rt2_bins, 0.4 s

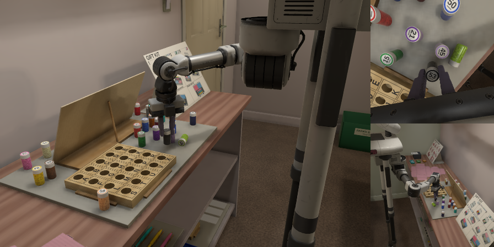R 562 -147 74, 4 -6 -100, -78 -63 1, 25. Base. Camera 188 767 525, 29 -87 -39, -95 -31 -1

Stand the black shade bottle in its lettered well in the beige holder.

0 161 161 168 128 128 147 215 128 128 128
